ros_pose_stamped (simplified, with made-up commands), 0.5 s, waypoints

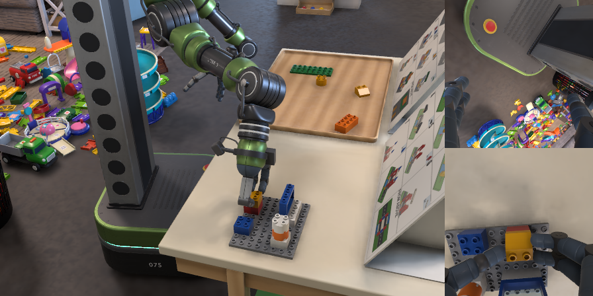R 415 -684 785, -1 3 -100, 19 98 3, 29, tips 0 -24 129, 12 22 130, -12 23 130. L 142 210 557, -50 -10 -86, -74 -47 48, 126, tips 0 75 145, 12 -74 147, -12 -74 147. Base. Camera 505 -1519 1478, -14 82 -56, 99 13 -6
right_pose: {position: {x: 0.4150, y: -0.6843, z: 0.7846}, orientation: {x: -0.096, y: -0.995, z: -0.013, w: 0.004}}
right_gripper: {position: 0.0292}
right_thumb: {thumb_x: 0.0000, thumb_y: -0.0238, thumb_z: 0.1286}
right_index: {index_x: 0.0115, index_y: 0.0220, index_z: 0.1299}
right_middle: {middle_x: -0.0115, middle_y: 0.0231, middle_z: 0.1302}
left_pose: {position: {x: 0.1420, y: 0.2103, z: 0.5573}, orientation: {x: 0.834, y: -0.485, z: -0.197, w: 0.172}}
left_gripper: {position: 0.1261}
left_thumb: {thumb_x: 0.0000, thumb_y: 0.0752, thumb_z: 0.1454}
left_index: {index_x: 0.0115, index_y: -0.0741, index_z: 0.1465}
left_middle: {middle_x: -0.0115, middle_y: -0.0741, middle_z: 0.1465}
base: {forward: 0.0000, left: 0.0000, turn_left: 0.000}

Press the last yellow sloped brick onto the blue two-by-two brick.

right_pose: {position: {x: 0.4401, y: -0.6382, z: 0.8160}, orientation: {x: -0.274, y: -0.962, z: -0.013, w: 0.000}}
right_gripper: {position: 0.0416}
right_thumb: {thumb_x: 0.0000, thumb_y: -0.0301, thumb_z: 0.1297}
right_index: {index_x: 0.0115, index_y: 0.0286, index_z: 0.1300}
right_middle: {middle_x: -0.0115, middle_y: 0.0295, middle_z: 0.1302}
left_pose: {position: {x: 0.1421, y: 0.2104, z: 0.5573}, orientation: {x: 0.834, y: -0.485, z: -0.197, w: 0.173}}
base: {forward: 0.0000, left: -0.0001, turn_left: 0.000}
